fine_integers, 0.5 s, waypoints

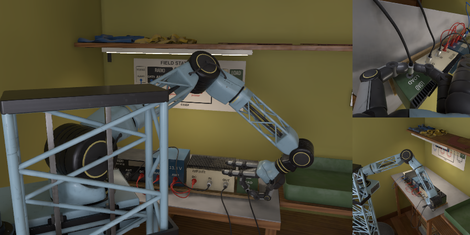R 230 -652 52, 59 36 -72, 45 59 67, 9, tips 0 -18 157, 30 122 159, 0 14 160, -30 126 155. Base. Camera -719 98 636, 88 -40 -24, -41 -91 1
22972,-65212,5201,9376,23780,8259,942,0,-1846,15728,3034,12249,15898,0,1426,15970,-3034,12634,15546,0,0,0

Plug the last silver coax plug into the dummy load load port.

23617,-65725,5201,9397,23748,8230,0,0,355,14296,3034,12640,15504,0,-2047,13329,-3034,12597,15571,0,-12,5
